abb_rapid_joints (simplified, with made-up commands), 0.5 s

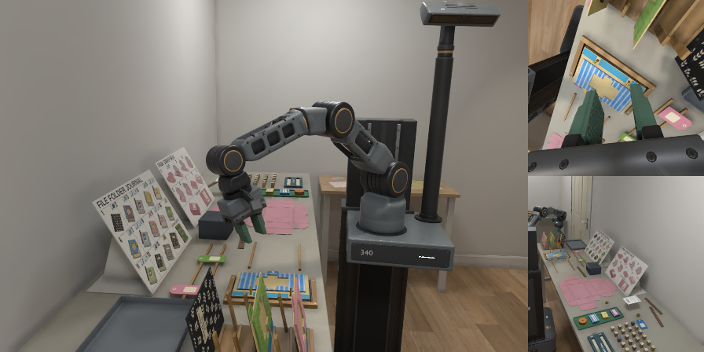R joints 43 46 63 8 89 -90, 460 -337 228, -13 30 -94, 70 -65 -30, 33. Torso joints 576. Base. Camera 1371 -140 581, -96 -18 -22, -19 98 1
MoveAbsJ [42.9,45.8,63.5,7.7,88.5,-90.2], v10, fine, tool0;
g_MoveTo 33.2;
Set_torso [575.7];
Set_base [0.0,0.0,0.0];

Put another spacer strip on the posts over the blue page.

MoveAbsJ [42.9,45.9,63.3,7.7,88.5,-90.2], v300, fine, tool0;
Set_base [-144.3,-0.2,0.1];
